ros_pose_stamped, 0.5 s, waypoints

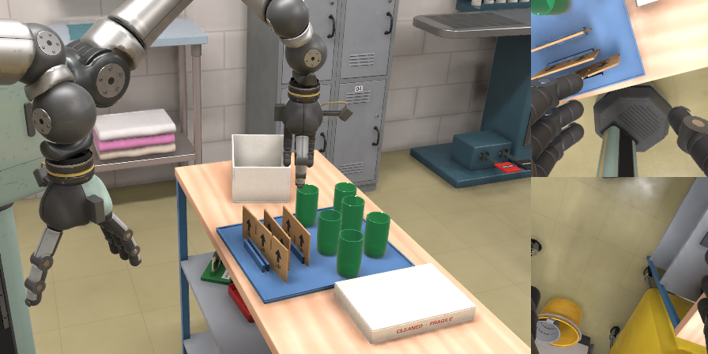R 409 -36 1052, 0 0 -100, 0 100 0, 126, tips 0 -75 145, 23 74 147, 0 74 147, -23 74 147. L 387 481 1030, -2 2 -100, 65 -76 -3, 68, tips 0 49 145, 23 -37 147, 0 -37 147, -23 -37 147. Base. Camera 1080 -439 1569, -58 69 -44, 75 66 3
right_pose: {position: {x: 0.4092, y: -0.0358, z: 1.0525}, orientation: {x: 0.000, y: -1.000, z: 0.001, w: 0.001}}
right_gripper: {position: 0.1261}
right_thumb: {thumb_x: 0.0000, thumb_y: -0.0753, thumb_z: 0.1451}
right_index: {index_x: 0.0230, index_y: 0.0736, index_z: 0.1467}
right_middle: {middle_x: 0.0000, middle_y: 0.0736, middle_z: 0.1467}
right_ring: {ring_x: -0.0230, ring_y: 0.0736, ring_z: 0.1467}
left_pose: {position: {x: 0.3871, y: 0.4808, z: 1.0303}, orientation: {x: -0.937, y: -0.348, z: 0.005, w: 0.014}}
left_gripper: {position: 0.0683}
left_thumb: {thumb_x: 0.0000, thumb_y: 0.0491, thumb_z: 0.1451}
left_index: {index_x: 0.0230, index_y: -0.0369, index_z: 0.1469}
left_middle: {middle_x: 0.0000, middle_y: -0.0369, middle_z: 0.1469}
left_ring: {ring_x: -0.0230, ring_y: -0.0369, ring_z: 0.1469}
base: {forward: 0.0000, left: 0.0000, turn_left: 0.000}

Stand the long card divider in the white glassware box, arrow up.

right_pose: {position: {x: 0.4094, y: -0.0357, z: 1.0523}, orientation: {x: 0.000, y: -1.000, z: 0.000, w: 0.001}}
left_pose: {position: {x: 0.3534, y: 0.4927, z: 1.0171}, orientation: {x: -0.857, y: -0.515, z: 0.012, w: 0.021}}
left_gripper: {position: 0.0333}
left_thumb: {thumb_x: 0.0000, thumb_y: 0.0300, thumb_z: 0.1452}
left_index: {index_x: 0.0230, index_y: -0.0204, index_z: 0.1470}
left_middle: {middle_x: 0.0000, middle_y: -0.0204, middle_z: 0.1470}
left_ring: {ring_x: -0.0230, ring_y: -0.0204, ring_z: 0.1470}
base: {forward: 0.0001, left: 0.0001, turn_left: 0.000}
